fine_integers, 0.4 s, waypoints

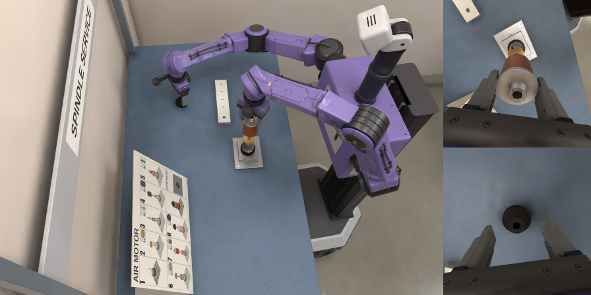R 622 -338 51, 1 0 -100, 35 -94 0, 72. L 399 -45 255, 0 1 -100, -73 69 1, 56. Base. Camera 622 618 1354, -8 -46 -88, -98 18 0
62169,-33842,5088,30881,5627,75,7162,39889,-4528,25532,-12413,28855,132,5625,0,0,0

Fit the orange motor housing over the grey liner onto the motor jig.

62190,-33797,5110,30877,5628,63,7162,39662,-5020,19367,-12436,28885,57,4617,2,0,-1
